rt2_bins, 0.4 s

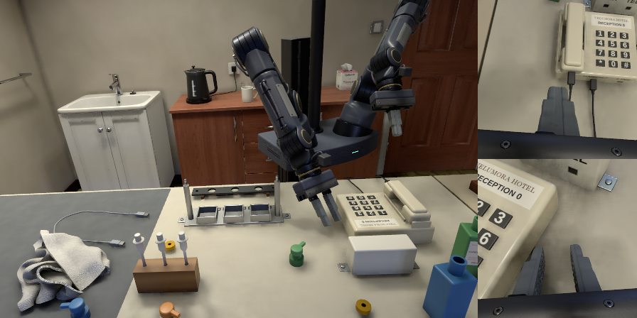R 541 -341 835, 63 11 -77, 17 -99 0, 28. L 464 -65 1000, 57 -24 -79, -39 -92 0, 0. Base. Camera 1079 -796 1333, -85 33 -42, 38 92 -6

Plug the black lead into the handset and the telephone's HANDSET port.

0 129 128 126 128 128 128 190 127 128 129 128 128 130 255 128 128 128
